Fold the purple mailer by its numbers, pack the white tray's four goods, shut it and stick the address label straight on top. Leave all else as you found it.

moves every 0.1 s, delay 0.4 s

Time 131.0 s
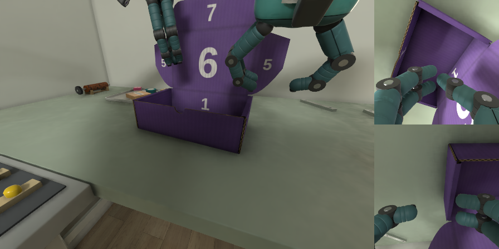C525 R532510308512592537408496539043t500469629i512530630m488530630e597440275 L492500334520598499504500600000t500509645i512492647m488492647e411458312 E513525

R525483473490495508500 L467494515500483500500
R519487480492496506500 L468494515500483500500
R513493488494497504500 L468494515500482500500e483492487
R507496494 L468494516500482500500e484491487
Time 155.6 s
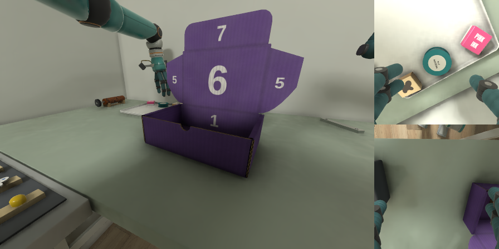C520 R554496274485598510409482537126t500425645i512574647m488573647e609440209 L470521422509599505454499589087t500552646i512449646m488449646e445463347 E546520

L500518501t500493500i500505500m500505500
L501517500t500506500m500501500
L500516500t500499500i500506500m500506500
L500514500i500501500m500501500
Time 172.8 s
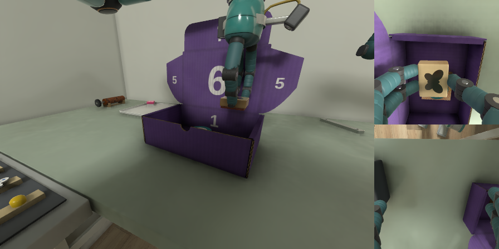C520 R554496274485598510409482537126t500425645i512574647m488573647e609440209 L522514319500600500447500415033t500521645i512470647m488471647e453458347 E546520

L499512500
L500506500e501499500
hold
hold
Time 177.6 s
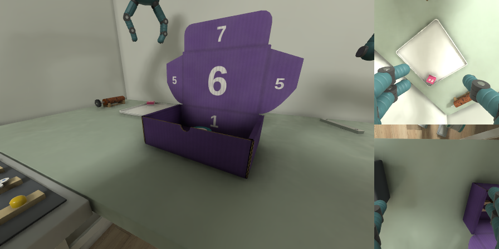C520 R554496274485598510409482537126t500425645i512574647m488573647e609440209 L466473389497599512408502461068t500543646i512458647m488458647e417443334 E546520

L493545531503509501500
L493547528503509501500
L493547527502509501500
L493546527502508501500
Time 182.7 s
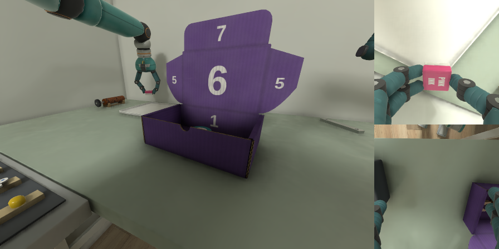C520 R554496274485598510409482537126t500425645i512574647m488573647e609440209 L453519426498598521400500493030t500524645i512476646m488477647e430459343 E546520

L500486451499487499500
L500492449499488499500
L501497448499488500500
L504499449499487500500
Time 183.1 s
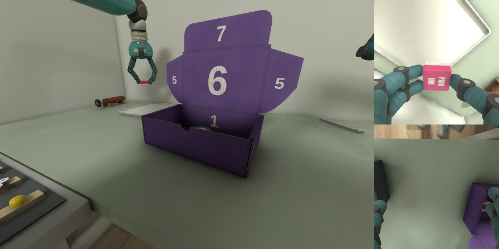C520 R554496274485598510409482537126t500425645i512574647m488573647e609440209 L453507409494598521403500475030t500524645i512476646m488477647e415448335 E546520

L508500450499487500500e487493484
L515500452499487500500
L523499455499487499500
L531498459499487499500
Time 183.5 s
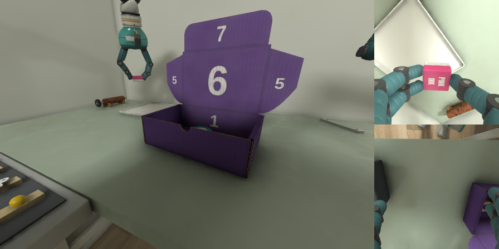C520 R554496274485598510409482537126t500425645i512574647m488573647e609440209 L453503386491598520410500457030t500524645i512476646m488477647e405439324 E546520

L537498464499487500500
L540498467499487500500
L542498469499488500500
L542498470500488500500
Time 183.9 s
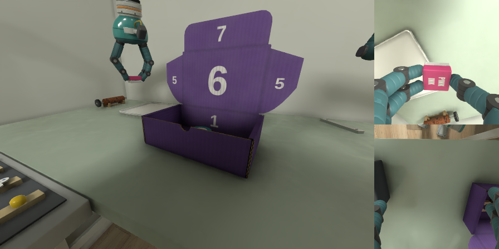C520 R554496274485598510409482537126t500425645i512574647m488573647e609440209 L458502367488598518418500442030t500524645i512476646m488477647e402437319 E546520

L541501471500488500500
L536511474499489500500
L528524479499491500500e532517518
L515536489500495499500e517514509
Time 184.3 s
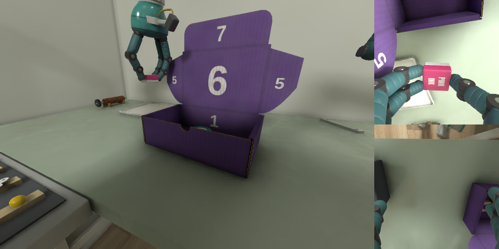C520 R554496274485598510409482537126t500425645i512574647m488573647e609440209 L474501351485598515431500428030t500524645i512476646m488477647e412443331 E546520

L505543497e505514504
L500545500e501515503
L499541500e502513502
L499535500500500500500e501510502
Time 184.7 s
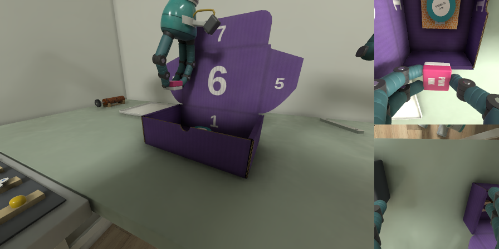C520 R554496274485598510409482537126t500425645i512574647m488573647e609440209 L492506338482598511445499416030t500524645i512476646m488477647e428452342 E546520

L500527500e502509502
L500517500e503508501
L500512500
hold
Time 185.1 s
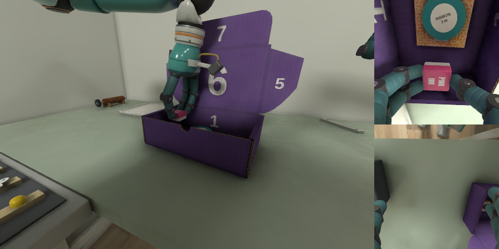C520 R554496274485598510409482537126t500425645i512574647m488573647e609440209 L493525337482598511446500416030t500524645i512476646m488477647e430458344 E546520

L500502500
hold
hold
Rt500509500i500491500m500492500 Lt500494498i500504499m500505499
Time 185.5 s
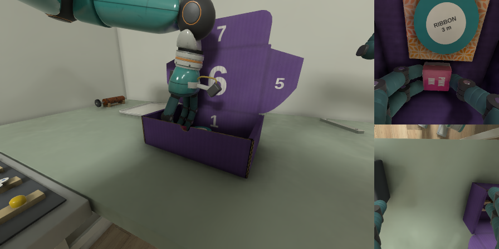C520 R554496274485598510409482537126t500425645i512574647m488573647e609440209 L493534337482598511446500416030t500524645i512476646m488477647e432462344 E546520

Rt500512500i500488500m500488500 Lt500501500i500501500m500501500
Rt500511500i500489500m500489500 Lt500501500i500499500m500499500
Rt500508499i500490499m500490499 Lt500502500i500497500m500497500
Rt500507500i500490500m500489500 Lt500503500i500496500m500496500
Rt500506500i500489500m500489500 Lt500507500i500494500m500494500
Rt500506500i500489500m500488500
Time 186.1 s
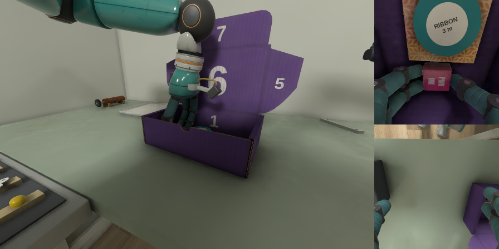C520 R554496274485598510409482537116t500433646i512566647m488566647e609440209 L493535337482598511446500416032t500525646i512476646m488476647e432462344 E546520

Rt500507500i500489500m500489500
Rt500508500i500489500m500489500 Lt500501500
Rt500508500i500489500m500488500
Rt500509500i500488500m500488500
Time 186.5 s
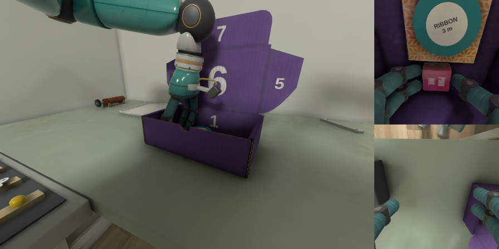C520 R554496274485598510409482537093t500442646i512553647m488552647e609440209 L493535337482598511446500416040t500529646i512472647m488472647e432462344 E546520

Rt500509500i500488500m500488500
Rt500509500i500488500m500488500
Rt500511500i500494500m500494500
Rt500512500i500494500m500495500
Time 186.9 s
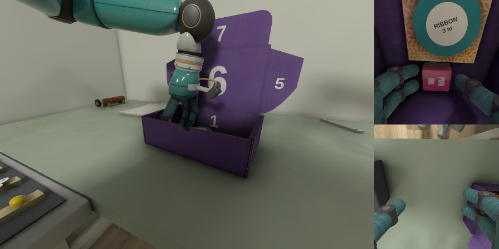C520 R554496274485598510409482537071t500451646i512540647m488539647e609440209 L493535337482598511446500416047t500533646i512469647m488469647e432462344 E546520

Rt500512500
Rt500503499i500495499m500496499
Rt500512497i500489497m500490497
Rt500503499i500498499m500498499
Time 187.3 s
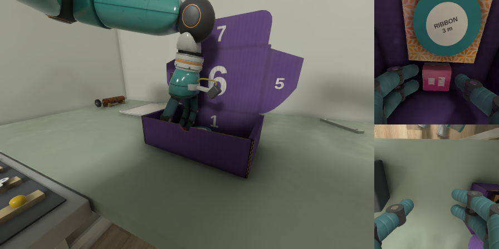C520 R554496274485598510409482537046t500463646i512527647m488525647e609440209 L493535337482598511446500416047t500533646i512469647m488469647e432462344 E546520

Rt500510497i500494498m500494498
Rt500499501i500505501m500505501
L500499500
Rt500496502 L500493500
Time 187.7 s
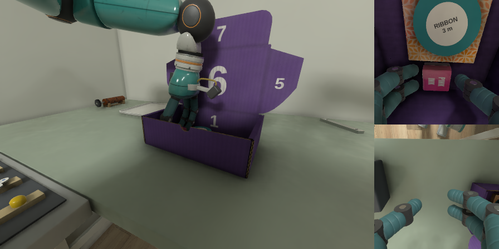C520 R554496274485598510409482537029t500474645i512520646m488520646e609440209 L493535337482598511446500416047t500533646i512469647m488469647e432462344 E546520

L500483500
Rm500501501 L500471500
L500459500
L500456500
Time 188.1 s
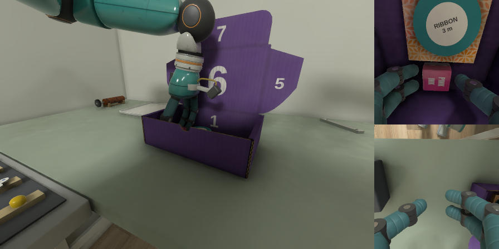C520 R554496274485598510409482537026t500478644i512520646m488520646e609440209 L493534337482598511446500416047t500533646i512469647m488469647e432462344 E546520

L500462500
L500473500
L500484500
L500492500
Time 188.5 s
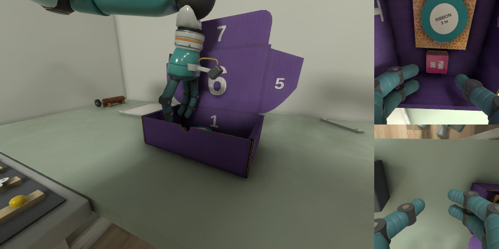C520 R554496274485598510409482537029t500476645i512522646m488523647e609440209 L493525337482598511446500416047t500533646i512469647m488469647e430457343 E546520

hold
L500500500
hold
hold
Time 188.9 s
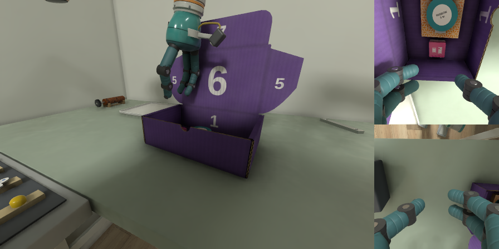C520 R554496274485598510409482537029t500476645i512522646m488523647e609440209 L493510337482598511446500416047t500533646i512469647m488469647e430453342 E546520

R501500500
R502500500 B499500502
R504500500500501500500 B497499505
R505500500500502500500 B496498508
R507500499500502500500 B495498510
R509500499500503500500 B493498513
